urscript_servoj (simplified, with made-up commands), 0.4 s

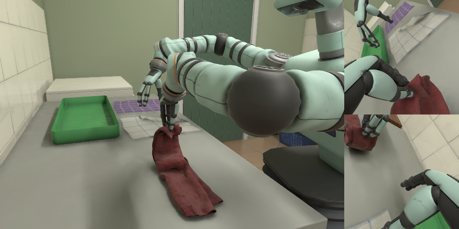R joints 110 89 -89 103 132 -57 -4, 565 -258 143, 0 0 -100, 64 77 0, 81, tips 12 -10 103, 18 86 105, 3 90 105. L joints 103 43 -70 101 101 -65 34, 515 -65 112, 1 -3 -100, -39 92 -3, 0, tips 14 -31 106, 18 -44 106, 6 -43 106. Torso joints 135. Base. Camera 554 628 346, -7 -96 -28, -100 7 0
right: servoj([1.9172, 1.5525, -1.5586, 1.7979, 2.3100, -0.9965, -0.0652])
right: rq_move(0)
right: set_thumb([0.012, -0.010, 0.103])
right: set_index([0.018, 0.086, 0.105])
right: set_middle([0.003, 0.090, 0.105])
left: servoj([1.7930, 0.7450, -1.2223, 1.7638, 1.7705, -1.1267, 0.5940])
left: rq_move(254)
left: set_thumb([0.014, -0.031, 0.106])
left: set_index([0.018, -0.044, 0.106])
left: set_middle([0.006, -0.043, 0.106])
set_torso([0.135])
set_base([0.000, 0.000, 0.0000])

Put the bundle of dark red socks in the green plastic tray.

right: servoj([1.9167, 1.5529, -1.5586, 1.7972, 2.3105, -0.9968, -0.0665])
right: set_index([0.018, 0.089, 0.104])
left: servoj([1.6453, 0.9917, -1.1630, 1.9526, 1.8578, -1.1022, 0.3829])
left: rq_move(255)
left: set_thumb([0.017, -0.066, 0.087])
left: set_index([0.015, -0.022, 0.095])
left: set_middle([0.004, -0.032, 0.100])
set_base([0.000, 0.000, -0.0001])
